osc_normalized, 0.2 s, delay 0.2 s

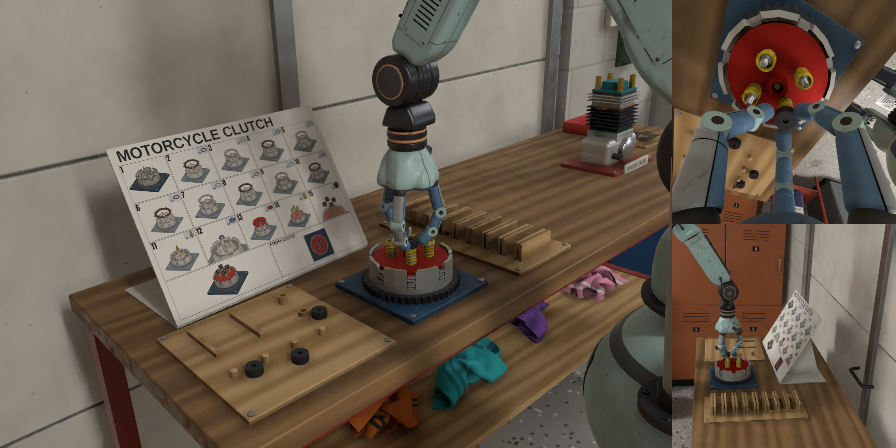R 412 26 944, 0 -1 -100, -100 9 0, 26, tips 0 -21 146, 18 10 147, -18 10 146. Base. Camera -214 694 1334, 72 -59 -37, -65 -75 -6

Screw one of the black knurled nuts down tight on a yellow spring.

[0.000, 0.000, 0.000, 0.000, 0.000, 0.000, 0.92, 0.000, 0.013, 0.000, -0.003, 0.001, 0.001, 0.013, -0.006, 0.000, 0.000, 0.000, 0.000]
